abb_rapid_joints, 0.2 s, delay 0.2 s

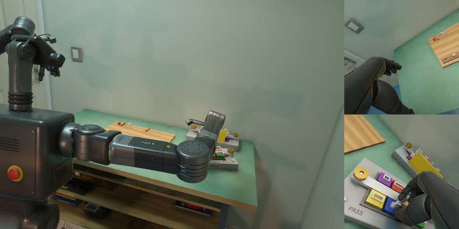R joints 92 100 -77 90 103 -55 -18, 435 -597 92, 7 1 -100, 99 9 7, 7, tips 15 31 124, 15 63 125, 6 43 74, -10 40 66, -22 39 59. L joints 132 36 -62 111 96 -115 75, 386 124 361, 0 0 -100, -100 0 0, 96, tips 15 12 123, 21 -106 124, 4 -106 125, -13 -107 122, -28 -104 102. Torso joints 174. Base. Camera -558 -544 598, 93 10 -34, 14 -99 9
T_ROB_R: MoveAbsJ [91.6,99.8,-76.7,89.7,103.1,-55.3,-18.1], vmax, fine, tool0;
T_ROB_R: g_MoveTo 7.1;
T_ROB_R: Set_thumb [15.0,30.9,124.3];
T_ROB_R: Set_index [15.3,62.8,125.4];
T_ROB_R: Set_middle [6.5,43.2,74.2];
T_ROB_R: Set_ring [-9.7,40.1,66.1];
T_ROB_R: Set_little [-21.5,39.4,59.4];
T_ROB_L: MoveAbsJ [132.5,35.7,-61.9,110.7,95.9,-115.1,75.4], vmax, fine, tool0;
T_ROB_L: g_MoveTo 96.0;
T_ROB_L: Set_thumb [15.1,12.0,123.1];
T_ROB_L: Set_index [21.1,-105.7,124.2];
T_ROB_L: Set_middle [4.0,-106.2,125.3];
T_ROB_L: Set_ring [-12.5,-106.9,121.5];
T_ROB_L: Set_little [-28.1,-104.4,102.2];
Set_torso [174.2];
Set_base [0.0,0.0,0.0];

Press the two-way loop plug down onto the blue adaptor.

T_ROB_R: MoveAbsJ [91.5,99.7,-76.8,89.6,103.1,-55.2,-18.1], vmax, fine, tool0;
T_ROB_R: g_MoveTo 0.0;
T_ROB_R: Set_thumb [15.0,35.9,124.3];
T_ROB_R: Set_index [16.3,57.1,125.4];
T_ROB_R: Set_middle [6.4,43.4,73.7];
T_ROB_R: Set_ring [-9.8,40.1,66.2];
T_ROB_R: Set_little [-21.4,39.2,59.3];
Set_base [0.1,0.0,0.0];
